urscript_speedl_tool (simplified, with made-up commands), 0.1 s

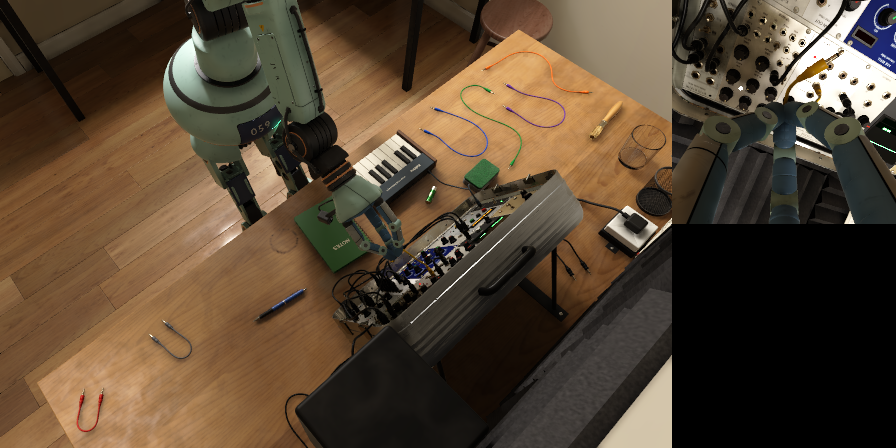R 80 822 417, 57 50 -65, 76 -4 65, 0, tips 0 -6 148, 5 3 148, -5 4 147. Base. Camera 1099, -2 87 50, 100 3 0

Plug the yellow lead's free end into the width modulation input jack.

speedl(in_tool([0.000, 0.000, 0.000, 0.00, 0.00, 0.00]), a=5)
rq_move(255)
set_thumb([0.000, -0.130, 0.045])
set_index([0.145, 0.085, 0.065])
set_middle([-0.130, 0.075, 0.065])
set_base([0.000, 0.000, 0.00])
